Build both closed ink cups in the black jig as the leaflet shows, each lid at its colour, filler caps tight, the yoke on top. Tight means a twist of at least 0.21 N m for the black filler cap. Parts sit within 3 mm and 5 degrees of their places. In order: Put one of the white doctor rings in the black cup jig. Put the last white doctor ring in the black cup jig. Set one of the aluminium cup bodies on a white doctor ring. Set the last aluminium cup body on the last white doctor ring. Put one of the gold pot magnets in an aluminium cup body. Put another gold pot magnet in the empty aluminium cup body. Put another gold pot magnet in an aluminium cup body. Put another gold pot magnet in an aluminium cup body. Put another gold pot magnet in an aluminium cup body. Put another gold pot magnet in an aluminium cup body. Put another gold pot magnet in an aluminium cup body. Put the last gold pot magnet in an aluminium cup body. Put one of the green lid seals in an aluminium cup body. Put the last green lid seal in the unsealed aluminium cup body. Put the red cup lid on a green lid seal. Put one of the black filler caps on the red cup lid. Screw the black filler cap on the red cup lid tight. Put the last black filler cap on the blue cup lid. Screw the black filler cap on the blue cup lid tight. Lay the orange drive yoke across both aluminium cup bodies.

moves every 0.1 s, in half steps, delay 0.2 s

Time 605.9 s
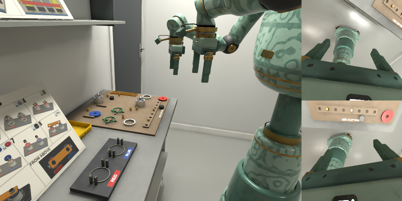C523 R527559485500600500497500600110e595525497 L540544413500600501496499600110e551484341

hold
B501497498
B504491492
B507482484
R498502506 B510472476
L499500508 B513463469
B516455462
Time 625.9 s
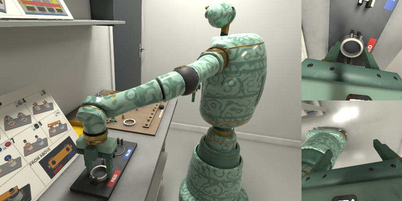C523 R586643605501600500523500597110e647616578 L458614371500600500597500477057e524544398

hold
hold
hold
L500502500500502500516
hold
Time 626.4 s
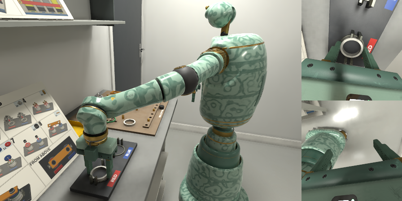C523 R586644605500600500523500597110e647616578 L458615371500600500597500477057e524544398

L500500500500500500500
hold
L502498501
hold
hold
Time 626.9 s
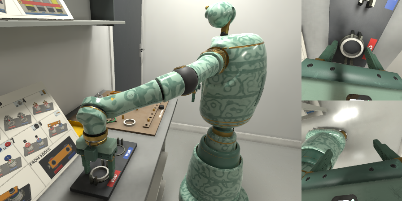C523 R586643605500600500523500597110e647616578 L458615371500600500597500476073e524544398

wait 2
L500482500
L501466503
L505448515
L507442535
L512454564
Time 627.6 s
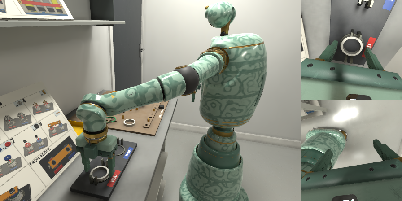C523 R586643605501600500523500597110e647616578 L458612371500600500597500476073e525543397

L518474590
L521490604e534502482
R500500500499500502500 L522498607e524504489
L522500607e513502495
L523502610e505498498
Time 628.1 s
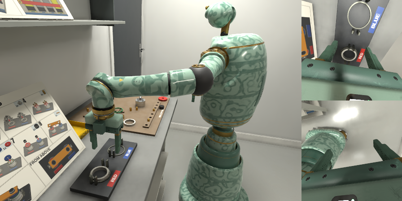C523 R586644605501600500523500597110e647616578 L462602388499600499597501476073e535541392

L523502610e497500501
L521500609503502499500
L521500609
L521500609
L523502610
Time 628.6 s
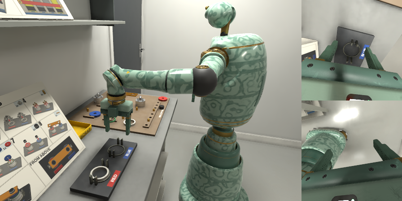C523 R586644605500600500523500597110e647616577 L467602415499600499597501476073e536542391

L523502610
L522504607
L520508602501502498500
L517520583
L513530562
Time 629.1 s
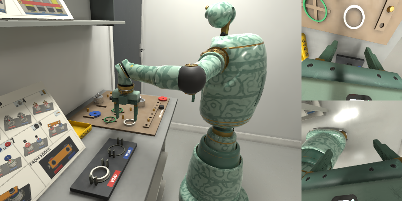C523 R586644605500600500523500597110e647616577 L472602443499600499597501476073e528541396

L508534532
L503528512
L502516501
hold
hold
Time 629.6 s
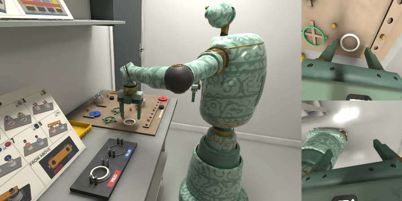C523 R586644605500600500523500597110e647616577 L475609456500600499597500475073e520543400

hold
L494512500
L489524500
L492528499
L496524498
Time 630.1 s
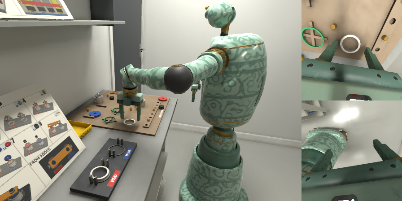C523 R586644605500600500523500597110e647616577 L474612457500600500597500475073e520543401

L500514500500500500500
L502506501
hold
hold
L500498500500500500460
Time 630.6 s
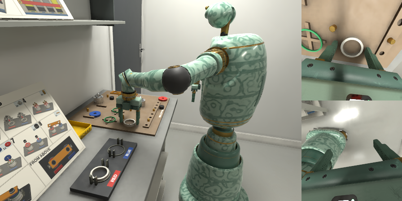C523 R586644605500600500523500597110e647616577 L474616456500600500597500475073e518544402

L500498500500500500460
L500500500500500500460
L500500500500500500490
L500498500500500500490
L500498500500500500490
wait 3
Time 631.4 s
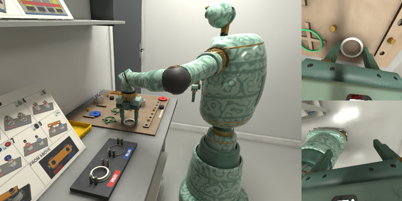C523 R586644605500600500523500597110e647616577 L473616456500600500597500475057e518544402

hold
hold
hold
L503500499
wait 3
L500482500
L500464496
L498448484
L498442464
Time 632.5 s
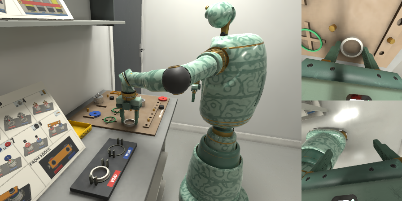C523 R586644605500600500523500597110e647616577 L474615456500600500597500475057e519544402

L492452436
L489468408
Re501500498 L487484397e549498471
L489494393
L488498395
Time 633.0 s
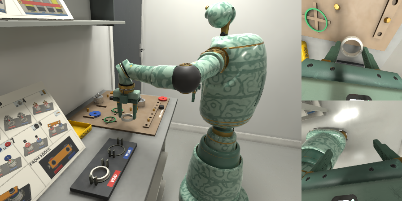C523 R586644605500600500523500597110e647616577 L472603444500600500597500475057e527541396

L487500392
L487500392
L488506395
L489518413
L492532436
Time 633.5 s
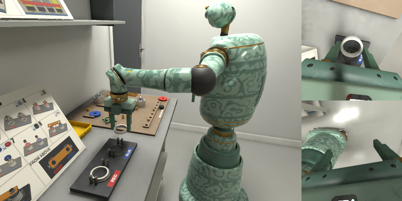C523 R586644605500600500523500597110e647616577 L468603416501600500597499475057e536541391

L494536467
L498532488
L500522500
L502512501
hold
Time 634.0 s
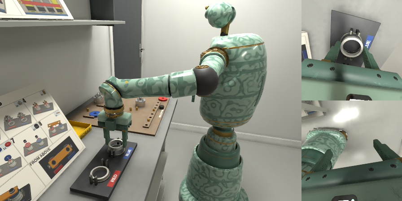C523 R586644605500600500523500597110e647616577 L467610402501600500597499475057e537541391

hold
L500500500
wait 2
L500500500
L497502501
L497506501
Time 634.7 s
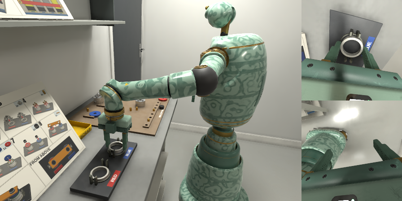C523 R586644605500600500523500597110e647616577 L467612402500600499597500475057e537541391

L500508500
L502508501
L502508501
L500506500
L500504500
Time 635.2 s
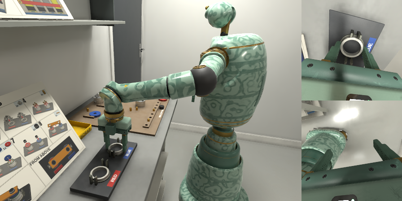C523 R586644605500600500523500597110e647616577 L466614402500600499597499475057e536542391

hold
hold
L500502500502500501516
hold
hold
hold
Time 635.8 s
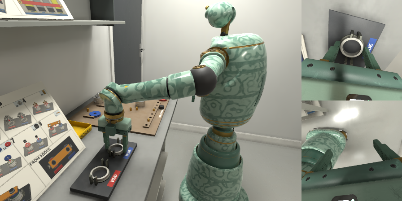C523 R586644605500600500523500597110e647616577 L466615402500600500597500475073e536542391

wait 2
L502482501e506506496
L501464503
L502442510500502500500
L505432524498504499500
L508436553498508499500
